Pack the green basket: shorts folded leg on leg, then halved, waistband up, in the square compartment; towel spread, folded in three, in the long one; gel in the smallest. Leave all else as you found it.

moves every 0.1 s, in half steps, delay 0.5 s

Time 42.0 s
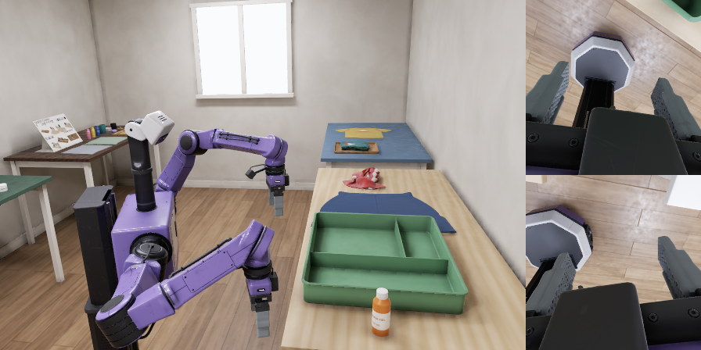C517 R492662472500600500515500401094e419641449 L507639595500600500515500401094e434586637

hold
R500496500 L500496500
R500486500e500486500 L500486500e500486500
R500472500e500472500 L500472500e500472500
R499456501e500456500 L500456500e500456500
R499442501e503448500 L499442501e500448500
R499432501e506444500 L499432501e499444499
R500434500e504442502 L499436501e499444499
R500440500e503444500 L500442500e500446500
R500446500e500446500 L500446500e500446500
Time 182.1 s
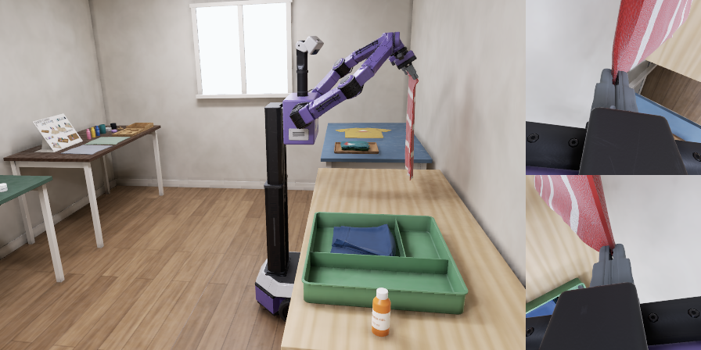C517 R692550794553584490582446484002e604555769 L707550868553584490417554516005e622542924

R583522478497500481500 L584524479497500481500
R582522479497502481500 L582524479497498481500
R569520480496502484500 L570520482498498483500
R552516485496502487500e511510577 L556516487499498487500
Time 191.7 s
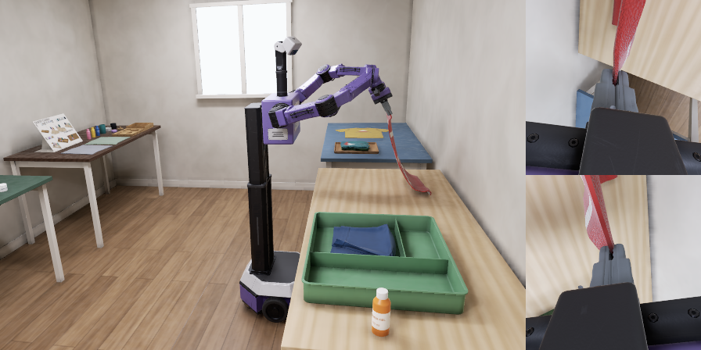C517 R661595798543590492588456483002e577575755 L675595872543590492412543517005e603551940

hold
hold
hold
hold
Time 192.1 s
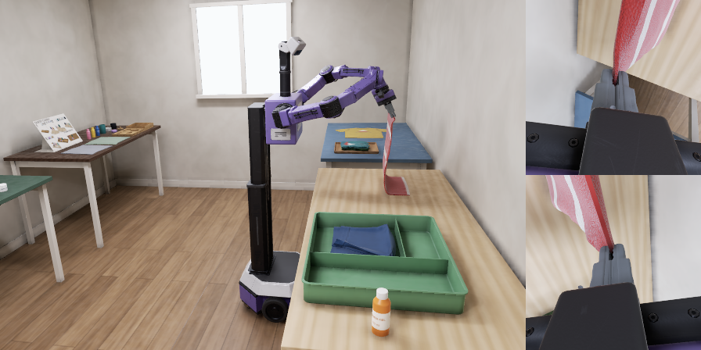C517 R666598797541591492589458483002e577575756 L680598871541591493411542517005e602551940

R497498500
hold
hold
hold
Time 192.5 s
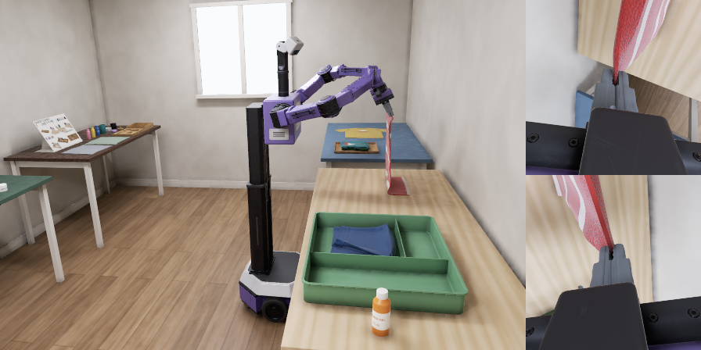C517 R664596797542591492589458483002e576575756 L678597871542591492411542517005e602551940

R493514501 L494512500500500500500
R481526503 L483524502
R464542506 L466540507
R452552506 L454552509
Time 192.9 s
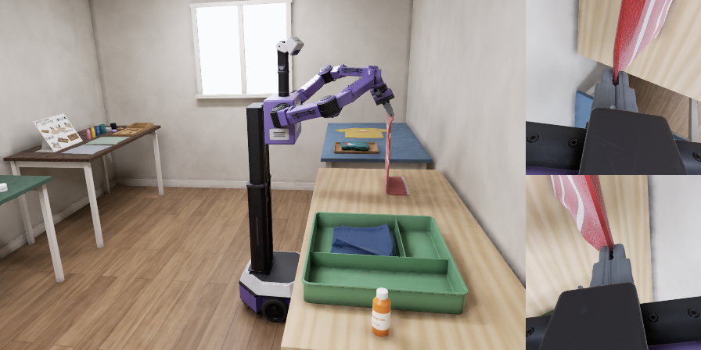C517 R663596797542591492589458483002e576575756 L677597871542591492411542517005e602551940

R446562509e475528464 L447562511
R446566509e472528463 L446566509
R449568509e477534469 L447568511
R449568509e476530471 L447568511
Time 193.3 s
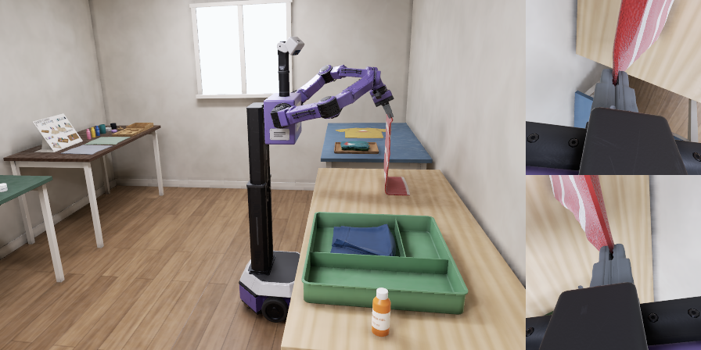C517 R663598797542591492589458483002e576576754 L677598871542591492411542517005e601551941

R446568509 L447566511
R446566509 L447566511e496516525
R444568510 L446566509
R446566509 L444568510
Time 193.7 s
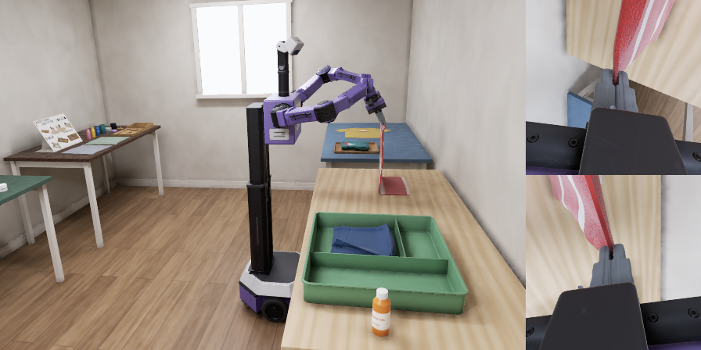C517 R655608799542590492589457483002e571580749 L669608873542590492411543517005e600552947

R447566511 L447568511
R447566511 L447566511
R446568509 L447566511e502516514
R446568509 L444566510
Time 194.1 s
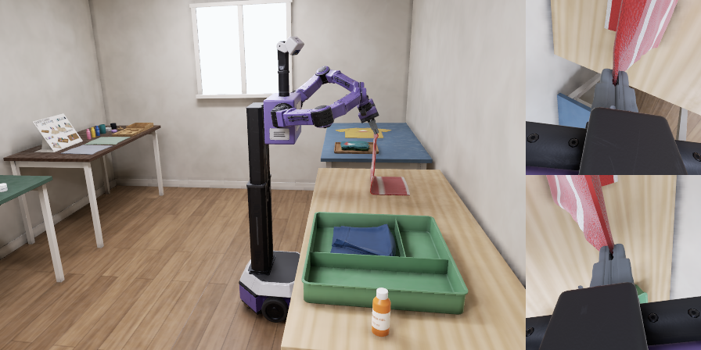C517 R645620800542590492589457483002e567584744 L659620874542590492411543517005e598553951

R446566509e479530484 L446566509
R447566511e481532488 L447568511e504506504
R447566511 L447568511e510518505
R449566509 L447568511
